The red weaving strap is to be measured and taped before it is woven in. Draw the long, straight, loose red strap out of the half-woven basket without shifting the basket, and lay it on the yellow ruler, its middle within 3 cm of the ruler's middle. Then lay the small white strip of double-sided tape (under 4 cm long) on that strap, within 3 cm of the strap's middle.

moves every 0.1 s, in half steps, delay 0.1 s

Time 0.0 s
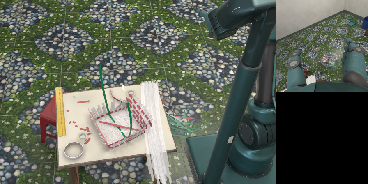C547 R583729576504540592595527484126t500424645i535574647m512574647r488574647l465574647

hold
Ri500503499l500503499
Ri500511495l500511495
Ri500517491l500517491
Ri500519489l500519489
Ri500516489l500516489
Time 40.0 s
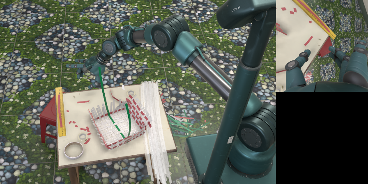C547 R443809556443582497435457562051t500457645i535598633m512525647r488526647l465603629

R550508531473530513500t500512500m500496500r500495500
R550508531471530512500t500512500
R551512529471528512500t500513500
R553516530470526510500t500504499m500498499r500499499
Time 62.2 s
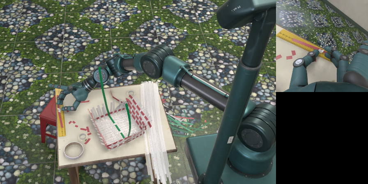C547 R416828530424559475446464576015t500482644i535603629m512516646r488515647l465603629

R491510486513488505500
R494516489
R496512494l500500499
Rt500500499
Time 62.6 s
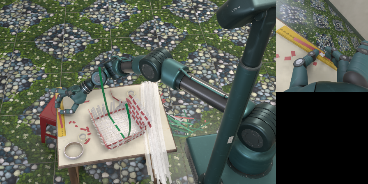C547 R414830527424559473441455568016t500482645i535602630m512516646r488516646l465602630

Rl500501499
hold
Rl500503498
Rl500503497
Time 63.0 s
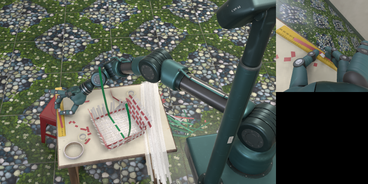C547 R414831527424559473441456568016t500482644i535602630m512516646r488516646l465600632

R499502502499500502500l500502498
hold
R499504502
R500502500
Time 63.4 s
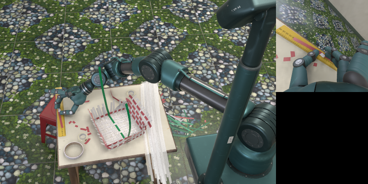C547 R414831527424559473442455568016t500482644i535602630m512516646r488516646l465602629

R500504500
R500504500
hold
R500502500
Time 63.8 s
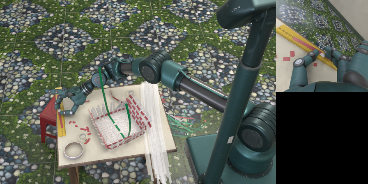C547 R414832527424559473442455568016t500482644i535602630m512516646r488516646l465603629

R500504500
Rt500500501
R500500500
Rt500499501
